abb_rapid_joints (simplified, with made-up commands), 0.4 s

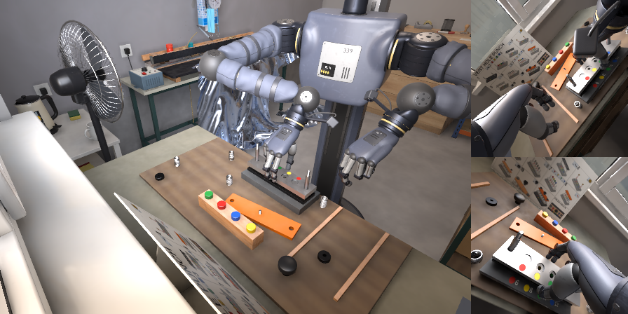R joints 83 17 -101 116 44 -96 113, 461 -8 77, 1 -1 -100, 98 -21 1, 58, tips 15 10 125, 24 83 125, 7 83 126, -10 41 63, -22 39 57. L joints 77 68 -81 131 63 -60 38, 455 192 145, 0 0 -100, -87 50 0, 28, tips 15 -25 125, 24 -69 126, 6 -69 126, -10 -40 66, -21 -39 59. Torso joints 644. Base. Camera 1083 280 596, -67 -48 -57, -58 81 -1
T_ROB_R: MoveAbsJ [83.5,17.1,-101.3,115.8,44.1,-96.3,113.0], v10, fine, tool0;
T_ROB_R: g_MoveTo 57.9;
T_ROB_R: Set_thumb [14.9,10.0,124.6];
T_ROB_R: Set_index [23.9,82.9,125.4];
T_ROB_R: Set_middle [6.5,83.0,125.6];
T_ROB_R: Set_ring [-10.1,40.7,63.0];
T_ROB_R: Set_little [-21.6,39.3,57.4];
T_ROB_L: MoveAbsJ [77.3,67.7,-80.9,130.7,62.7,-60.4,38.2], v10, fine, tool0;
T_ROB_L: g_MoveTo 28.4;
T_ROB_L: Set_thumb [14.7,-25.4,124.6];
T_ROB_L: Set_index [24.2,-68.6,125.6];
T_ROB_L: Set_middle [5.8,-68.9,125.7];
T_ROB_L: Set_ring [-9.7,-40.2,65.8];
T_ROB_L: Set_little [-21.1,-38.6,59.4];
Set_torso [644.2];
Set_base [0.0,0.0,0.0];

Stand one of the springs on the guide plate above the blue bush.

T_ROB_R: MoveAbsJ [88.0,23.6,-97.6,122.8,48.0,-95.2,106.4], v150, fine, tool0;
T_ROB_R: g_MoveTo 35.8;
T_ROB_R: Set_thumb [14.9,24.2,124.6];
T_ROB_R: Set_index [24.0,70.9,125.4];
T_ROB_R: Set_middle [6.5,81.1,125.6];
T_ROB_R: Set_ring [-10.2,40.4,66.4];
T_ROB_R: Set_little [-20.8,39.3,59.6];
T_ROB_L: MoveAbsJ [77.1,67.6,-81.1,130.7,62.4,-60.3,38.4], v10, fine, tool0;
T_ROB_L: g_MoveTo 28.9;
T_ROB_L: Set_thumb [14.8,-25.2,124.6];
T_ROB_L: Set_index [24.2,-68.7,125.6];
T_ROB_L: Set_middle [5.7,-68.4,125.8];
T_ROB_L: Set_ring [-9.7,-40.3,65.6];
T_ROB_L: Set_little [-21.7,-39.0,58.6];
Set_torso [646.4];
Set_base [0.2,0.0,0.0];
